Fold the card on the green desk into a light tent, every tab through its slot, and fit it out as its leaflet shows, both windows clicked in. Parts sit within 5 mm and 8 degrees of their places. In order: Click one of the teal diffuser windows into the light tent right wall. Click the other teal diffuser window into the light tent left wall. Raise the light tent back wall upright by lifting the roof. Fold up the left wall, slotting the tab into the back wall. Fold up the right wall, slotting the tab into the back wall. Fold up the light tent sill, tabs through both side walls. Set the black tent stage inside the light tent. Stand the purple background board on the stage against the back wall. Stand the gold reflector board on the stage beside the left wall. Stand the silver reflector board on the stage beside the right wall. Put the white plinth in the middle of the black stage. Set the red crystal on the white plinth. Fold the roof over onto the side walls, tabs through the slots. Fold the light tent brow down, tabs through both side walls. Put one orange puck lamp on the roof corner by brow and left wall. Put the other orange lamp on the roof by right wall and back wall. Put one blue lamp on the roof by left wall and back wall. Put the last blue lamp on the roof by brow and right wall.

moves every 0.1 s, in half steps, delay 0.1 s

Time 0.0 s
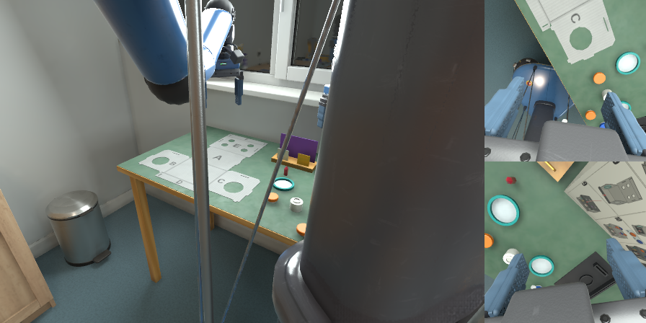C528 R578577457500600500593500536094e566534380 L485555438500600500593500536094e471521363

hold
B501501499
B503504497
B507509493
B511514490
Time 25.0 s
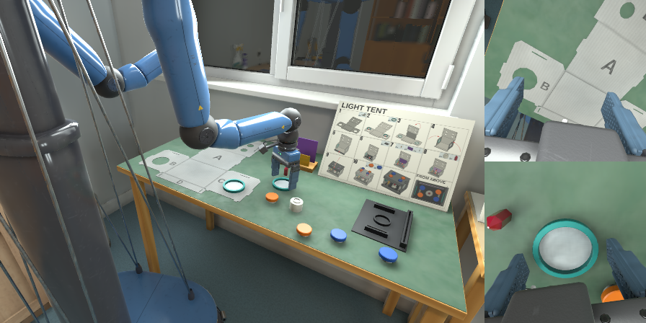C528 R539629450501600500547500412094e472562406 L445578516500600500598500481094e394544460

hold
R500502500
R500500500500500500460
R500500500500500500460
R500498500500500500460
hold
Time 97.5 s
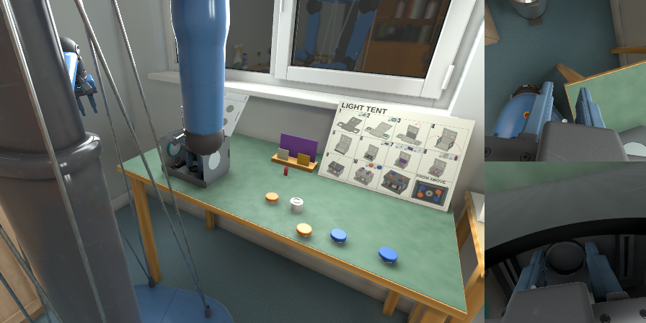C528 R456629472499600499585500447047e477562395 L358578486494595530583488554030e375563401

hold
hold
R499504499501500501500
R499508499501500501514
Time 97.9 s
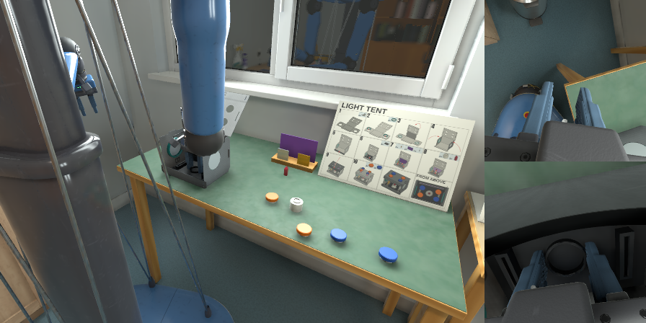C528 R456630472500600500585500447047e477562395 L358578486494595530583488554030e376563401

R499506499500500500508
hold
hold
hold
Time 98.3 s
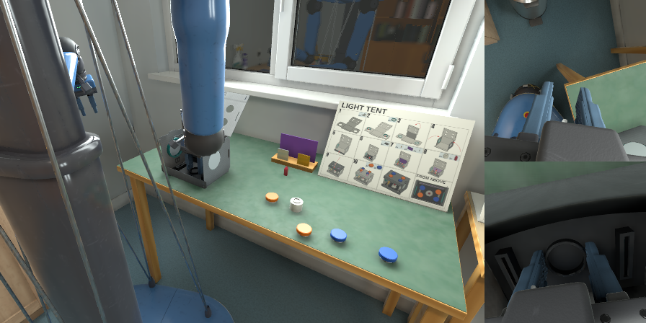C528 R456631471500600500585500447051e477562395 L358578486494595530583488554030e376563401

hold
hold
hold
R500478500
R500452503501498501471
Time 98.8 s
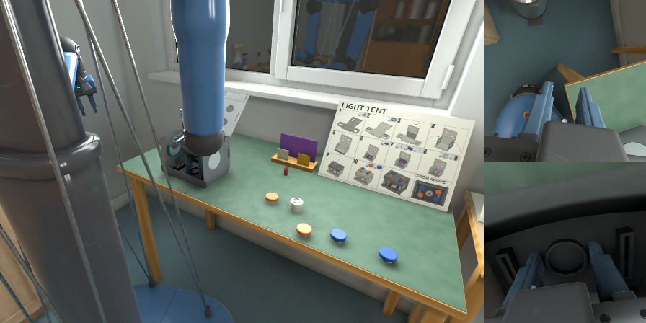C528 R456631471499600500585501447055e477562395 L358578486494595530583488554030e375563401

R503428514506490500500
R506410523513480498500
R507402530516472498500
R509402534517468497500
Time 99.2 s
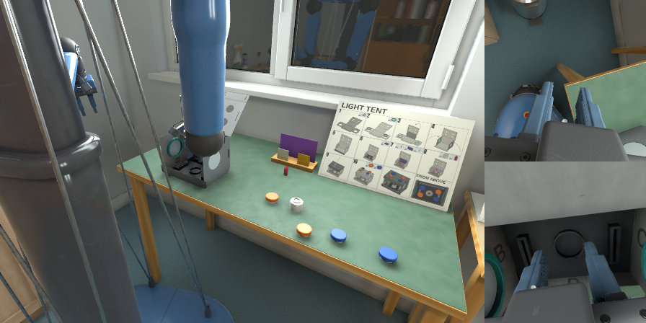C528 R457616474499600505589503454038e478562394 L358578486494595530583488554030e376563401

R510402541517468497500
R516404544517468497500
R519408546517468494500
R520410548517468491500
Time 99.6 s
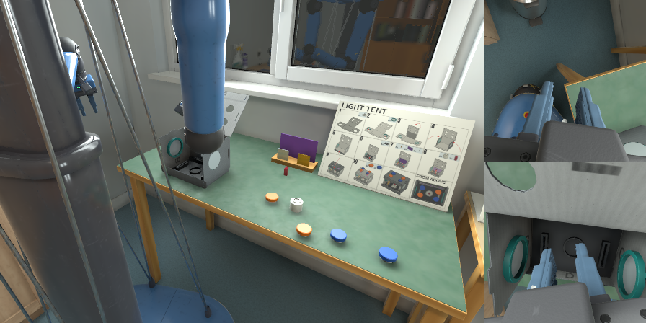C528 R459594483498598518597506477026e477562398 L358578486494595530583488554030e375563401

R526414551515468490500
R533420552513468490500
R542426555511468489500
R547432555513468487500
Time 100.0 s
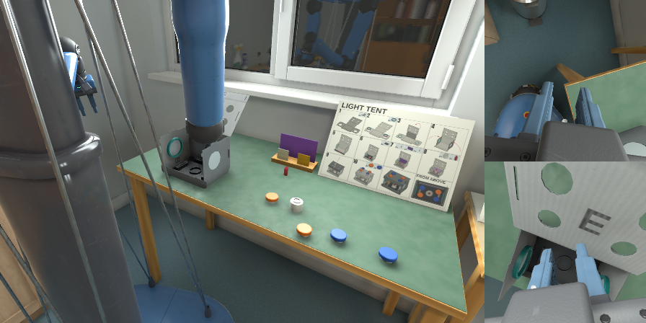C528 R465575494499596529600501502026e477559408 L358578486494595530583488554030e375563401

R557440556511470486500
R566448556507470484500
R576460554504468482500
R585470550504468482500
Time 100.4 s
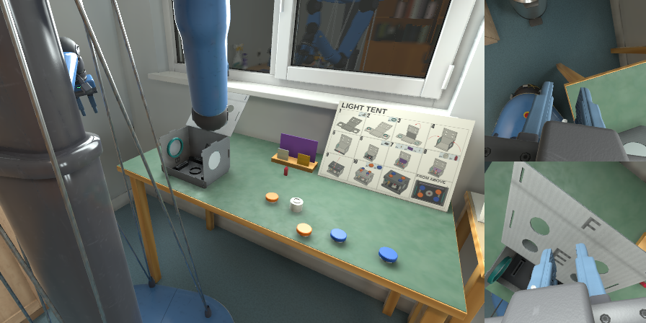C528 R479561507501593536595488529026e481553424 L358578486494595530583488554030e376563401

R594484541500472483500
R599496533497474483500
R601508523496474484500
R601516514493476485500
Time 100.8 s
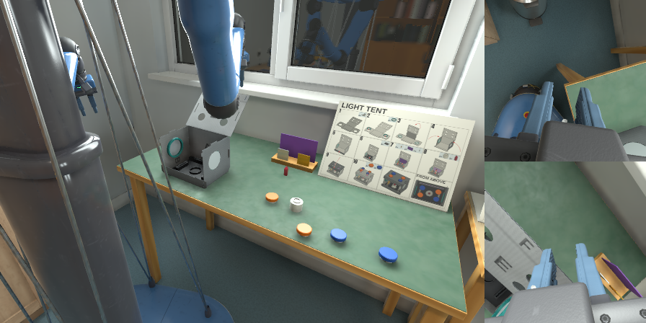C528 R500558516505593536584477549026e489548430 L358578486494595530583488554030e376563401

R600526506490480487500
R599532499490482490500
R597540489489482492500
R596542482487484493500
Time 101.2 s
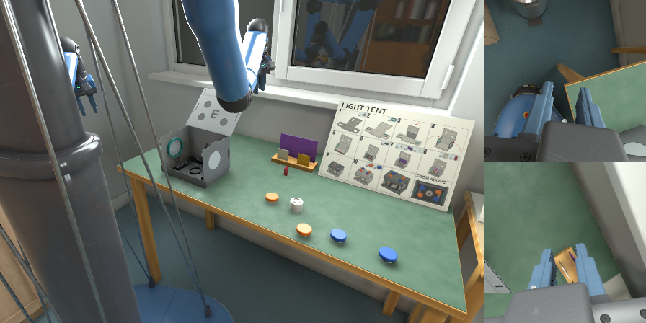C528 R520564517507595530574475562026e496546432 L358578486494595530583488554030e376563401

R592546475486486494500
R586550469486486497500
R582552465484486499500
R579554460484488502500
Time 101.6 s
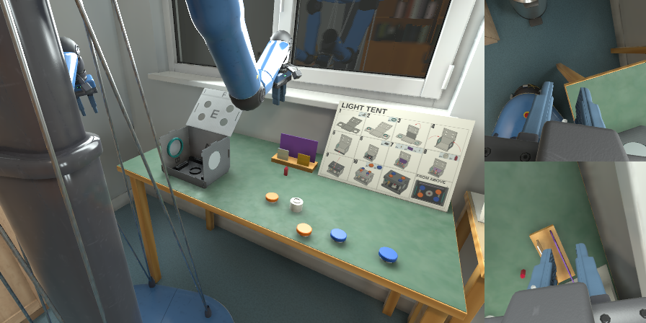C528 R543576511507598520564481574026e507544432 L358578486494595530583488554030e376563401

R576558454484488502500
R572558450486488503500
R567558446484490504500
R563554447484490504500
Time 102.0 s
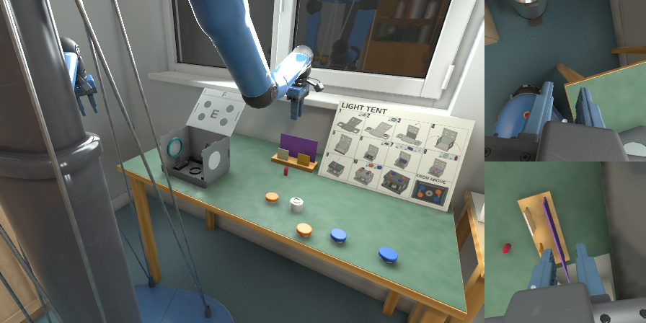C528 R557587502503599510558490581026e513542430 L358578486494595530583488554030e375563401

R549542458487492504500
R534528471492496503500
R515514484
hold
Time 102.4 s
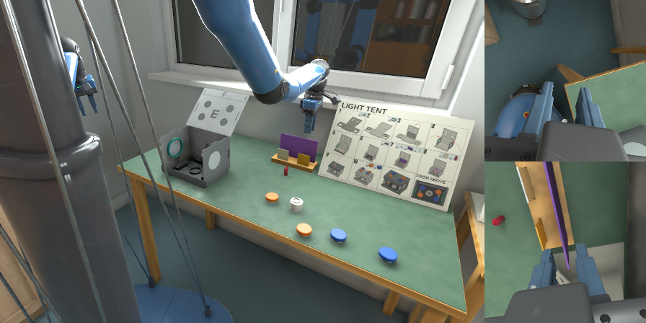C528 R568597493499600500553500585026e519539430 L358578486494595530583488554030e376563401

hold
hold
R492516503
R487532504501498499500
